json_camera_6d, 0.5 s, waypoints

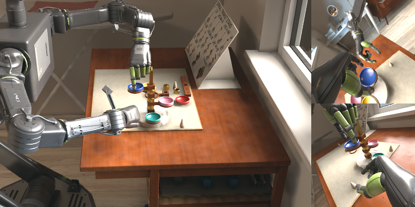R -128 43 1713, -42 15 89, 86 -24 45, 19, tips 15 23 124, 15 71 125, 7 43 74, -10 40 66, -21 39 60. L -74 -82 1745, -3 87 50, 6 -50 86, 42, tips 15 -8 125, 15 -86 126, 6 -44 64, -10 -43 56, -22 -41 51. Base. Camera 982, 2 -86 -50
{"right": {"position": [-0.128, 0.043, 1.713], "rotation": [-0.284, -0.959, 0.026, 0.860, -0.242, 0.450], "gripper": 0.019, "thumb": [0.015, 0.023, 0.124], "index": [0.015, 0.071, 0.125], "middle": [0.007, 0.043, 0.074], "ring": [-0.010, 0.040, 0.066], "little": [-0.021, 0.039, 0.060]}, "left": {"position": [-0.074, -0.082, 1.745], "rotation": [-0.998, -0.052, 0.038, 0.059, -0.499, 0.865], "gripper": 0.042, "thumb": [0.015, -0.008, 0.125], "index": [0.015, -0.086, 0.126], "middle": [0.006, -0.044, 0.064], "ring": [-0.010, -0.043, 0.056], "little": [-0.022, -0.041, 0.051]}, "base": [0.000, 0.000, 0.000]}

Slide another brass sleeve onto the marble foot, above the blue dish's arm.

{"right": {"position": [-0.128, 0.043, 1.713], "rotation": [-0.284, -0.958, 0.027, 0.860, -0.243, 0.449], "gripper": 0.019, "thumb": [0.016, 0.023, 0.124], "index": [0.015, 0.071, 0.125], "middle": [0.007, 0.043, 0.074], "ring": [-0.010, 0.040, 0.066], "little": [-0.021, 0.039, 0.060]}, "left": {"position": [-0.061, -0.123, 1.840], "rotation": [-0.889, 0.027, -0.457, -0.417, -0.461, 0.784], "gripper": 0.029, "thumb": [0.015, -0.016, 0.125], "index": [0.015, -0.077, 0.126], "middle": [0.006, -0.044, 0.074], "ring": [-0.010, -0.040, 0.066], "little": [-0.021, -0.039, 0.059]}, "base": [0.000, 0.000, 0.000]}
